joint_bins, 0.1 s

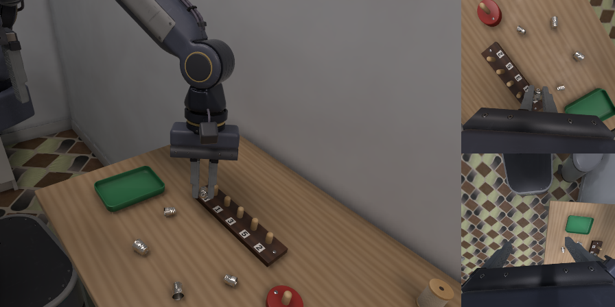R joints -35 42 6 81 -20 72 49, 442 58 242, 0 0 -100, 0 100 0, 110. L joints -1 56 -27 65 13 51 109, 627 307 70, 15 -11 -98, -76 -65 -4, 16. Torso joints 509. Camera 917 -24 460, -48 67 -57, 76 64 11

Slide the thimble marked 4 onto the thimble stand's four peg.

128 128 128 128 128 128 128 255 141 122 140 137 138 117 113 29 128
